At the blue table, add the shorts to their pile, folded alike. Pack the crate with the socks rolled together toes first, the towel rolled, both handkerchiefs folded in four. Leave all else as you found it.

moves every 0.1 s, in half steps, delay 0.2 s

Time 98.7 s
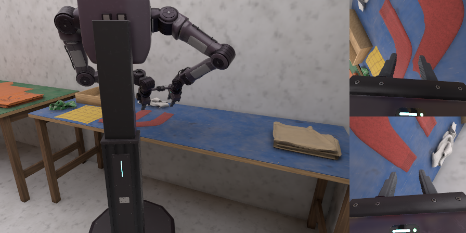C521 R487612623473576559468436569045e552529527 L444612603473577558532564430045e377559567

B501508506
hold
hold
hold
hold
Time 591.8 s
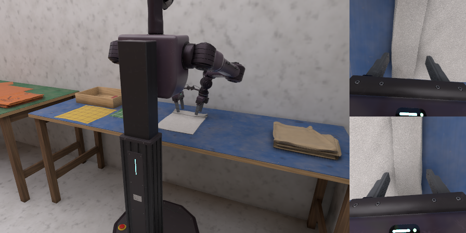C521 R540637640480598506539502592075e580555569 L510637653518598490461498408076e432555632

R498518499 L498518499
R498516499 L498516499
R500512497 L501512498
L500506497
hold
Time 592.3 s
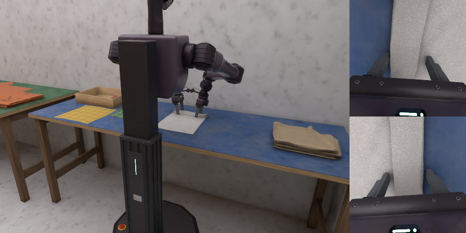C521 R540641640480598506539502592075e579556569 L511641653519598490461498408076e432557631

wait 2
R500502500
R500502500500500500496 L500502500500500500496
R499500502
R500500503 L500500503
R502500504 L502500504
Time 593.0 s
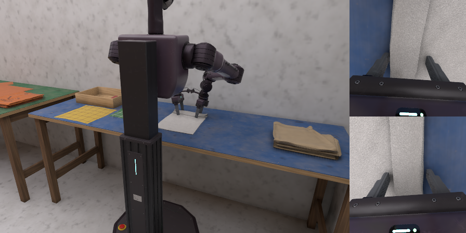C521 R540641640480598506539502592075e579556569 L511642653518598490461498408076e432557631

R502502504500500500496 L503500505500500500496
R502502504 L502500504
R503500503500500500496 L502500504500500500496
R503500503 L502502504
R502502504501500498496 L502502504501500498496
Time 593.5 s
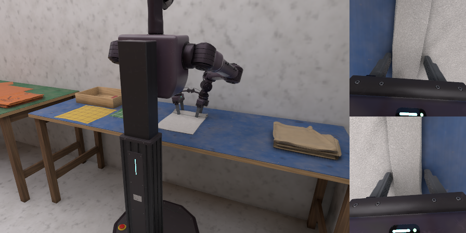C521 R541641642480598506539502592063e578556570 L511641655518598490461498408064e434557631

R502502504 L502500504
R502500504500500500496 L502500504500500500496
R502500504 L502500504
R502500504500500500496 L500502503502500501496
hold
